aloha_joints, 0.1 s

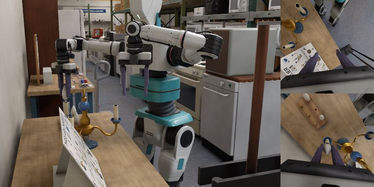R joints 98 50 -93 103 -84 92 -150, 459 -238 245, 0 0 -100, -38 92 0, 33. L joints 112 60 -91 117 -72 101 -77, 380 260 329, 0 0 -100, -71 71 0, 78. Torso joints 395. Base. Camera 1129 1210 597, -62 -76 -22, -77 63 0
[1.956, 1.049, -1.589, 2.038, -1.254, 1.761, -1.339, 0.61, 1.719, 0.868, -1.623, 1.791, -1.460, 1.612, -2.614, 0.26, 0.395, 0.000, 0.000, 0.000]

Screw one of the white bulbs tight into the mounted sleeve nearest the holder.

[1.956, 1.048, -1.589, 2.038, -1.254, 1.761, -1.339, 0.61, 1.709, 0.870, -1.627, 1.794, -1.470, 1.601, -2.613, 0.20, 0.395, 0.000, 0.000, 0.000]
